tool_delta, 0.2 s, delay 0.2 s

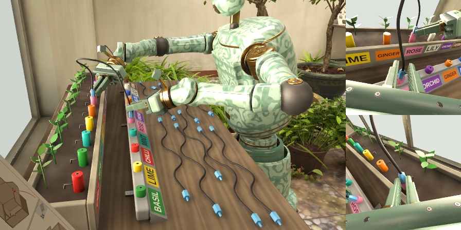R -269 325 1023, -40 53 -75, -87 2 49, 12. L -131 345 930, -89 34 31, 34 1 94, 20. Base. Camera 437, 0 37 93, 100 -1 0

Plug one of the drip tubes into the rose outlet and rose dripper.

R506500497500503500488 L500503497500500501500 B500500500
